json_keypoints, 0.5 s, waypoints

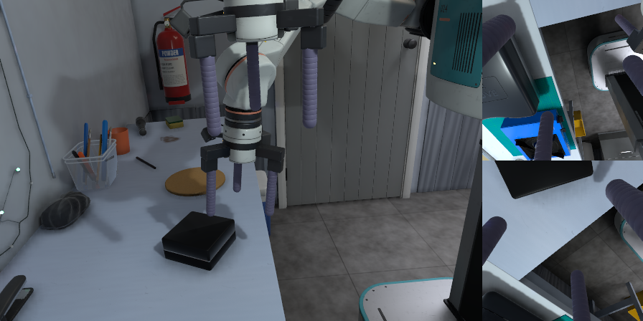R 644 212 126, 11 0 -99, 3 -100 0, 108. L 609 368 339, 0 0 -100, 0 -100 0, 116. Camera 644 812 465, -1 -92 -39, -100 4 -7
{"right": {"points": [631.0, 211.5, 245.1, 642.3, 276.0, 125.8, 646.5, 147.7, 125.9]}, "left": {"points": [609.3, 368.4, 458.6, 609.1, 300.2, 338.8, 609.2, 436.2, 338.5]}}

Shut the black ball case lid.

{"right": {"points": [611.3, 195.3, 294.9, 621.7, 263.0, 175.2, 626.1, 127.1, 175.9]}, "left": {"points": [609.0, 368.1, 458.8, 609.0, 300.1, 338.8, 609.1, 436.1, 338.8]}}
